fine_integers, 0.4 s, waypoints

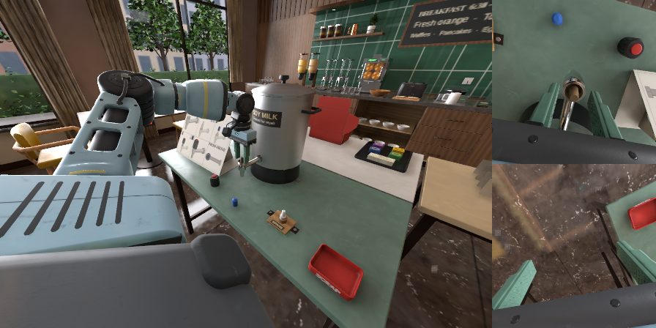R 448 -113 355, 0 0 -100, 0 100 0, 110. L 459 584 161, 0 1 -100, -23 97 1, 40. Camera 184 78 475, 43 74 -51, 86 -50 0
44785,-11258,35520,3,31408,5,11000,45926,58414,16130,-3639,31173,151,4004

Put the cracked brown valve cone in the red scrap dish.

44787,-11259,35514,4,31409,5,11000,45903,58414,16129,-3637,31169,153,4
